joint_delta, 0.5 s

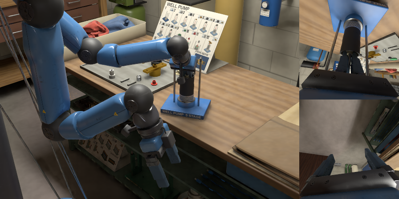R joints 54 -7 133 2 -105 -5, 293 -495 134, 24 -27 -93, 75 66 0, 94. L joints -40 40 63 -42 -94 75, 636 -52 166, 50 45 -74, -67 74 0, 16. Torso joints 686. Base. Camera -105 -1170 794, 40 78 -49, 89 -46 -2

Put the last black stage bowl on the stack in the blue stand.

R501500500501500499500 L492500517498483495515 B500500500
